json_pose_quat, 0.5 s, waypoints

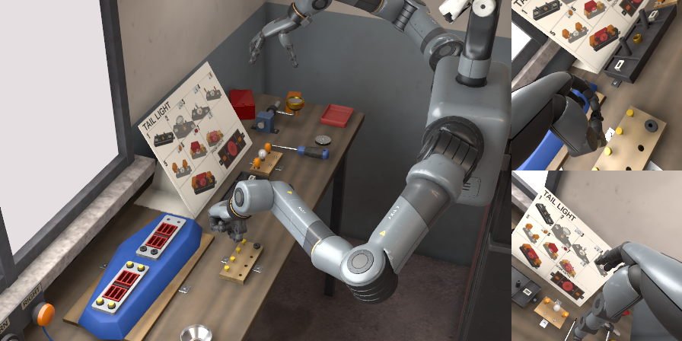R 561 -231 360, 0 0 -100, 100 0 0, 96, tips 17 -13 122, 29 106 123, 6 107 125, -18 107 121. L 561 184 68, 2 -1 -100, -84 54 -2, 4, tips 17 -31 107, 25 -59 109, 6 -43 66, -13 -41 59. Base. Camera 129 1464 1181, 23 -80 -56, -96 -28 1
{"right": {"position": [0.561, -0.231, 0.360], "rotation": [0.000, 0.707, 0.707, 0.000], "gripper": 0.096, "thumb": [0.017, -0.013, 0.122], "index": [0.029, 0.106, 0.123], "middle": [0.006, 0.107, 0.125], "ring": [-0.018, 0.107, 0.121]}, "left": {"position": [0.561, 0.184, 0.068], "rotation": [0.005, -0.478, 0.879, -0.010], "gripper": 0.004, "thumb": [0.017, -0.031, 0.107], "index": [0.025, -0.059, 0.109], "middle": [0.006, -0.043, 0.066], "ring": [-0.013, -0.041, 0.059]}, "base": [0.000, 0.000, 0.000]}

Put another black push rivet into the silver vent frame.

{"left": {"position": [0.660, 0.169, 0.083], "rotation": [0.007, -0.477, 0.879, -0.019], "gripper": 0.001, "thumb": [0.018, -0.034, 0.106], "index": [0.025, -0.056, 0.107], "middle": [0.006, -0.044, 0.065], "ring": [-0.013, -0.042, 0.058]}, "base": [0.000, 0.000, -0.001]}
